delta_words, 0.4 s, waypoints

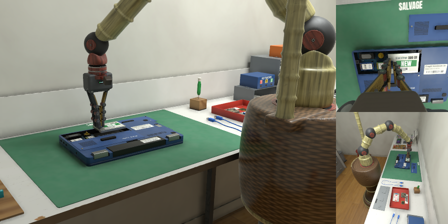R -238 381 1208, 1 100 0, 80 -1 60, 5. Base. Camera 448, 1 27 96, 100 -2 0

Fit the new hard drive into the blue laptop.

R down 23 tipaway 0 close 5 B500500500
